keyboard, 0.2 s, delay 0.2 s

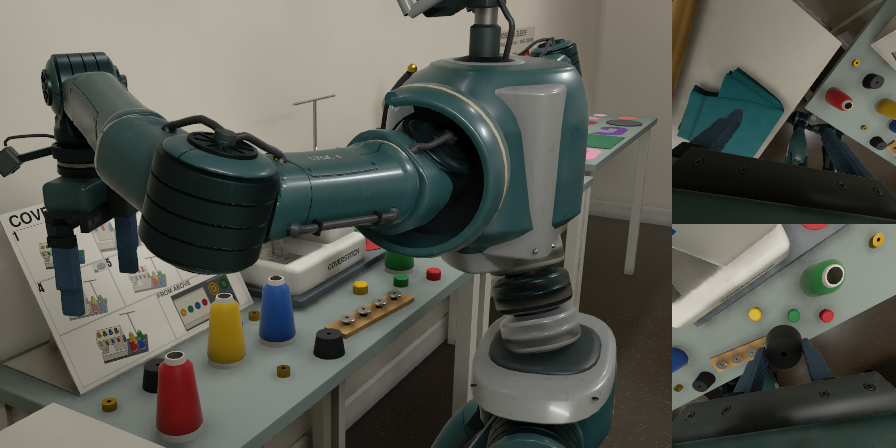R 120 433 1481, 0 100 1, 76 -1 65, 47. L -250 302 770, 1 100 1, 21 -1 98, 110. Base. Camera 599, 0 30 96, 100 0 0

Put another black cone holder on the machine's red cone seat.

R> d20 r7 w40 e2 x6
